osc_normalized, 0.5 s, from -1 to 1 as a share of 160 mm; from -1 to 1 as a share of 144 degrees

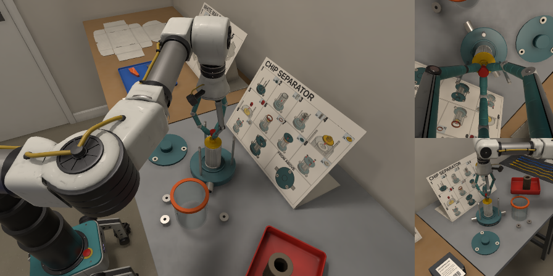R 652 -175 176, 0 0 -100, 4 100 0, 12, tips 0 -13 198, 10 6 199, -12 6 198. Base. Camera 421 -658 705, 28 64 -72, 91 -41 -1

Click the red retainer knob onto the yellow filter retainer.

[-0.004, 0.002, -0.064, 0.000, 0.000, 0.000, 1.00, 0.000, 0.009, -0.003, -0.015, -0.004, -0.009, 0.016, -0.007, -0.006, 0.000, 0.000, 0.000]
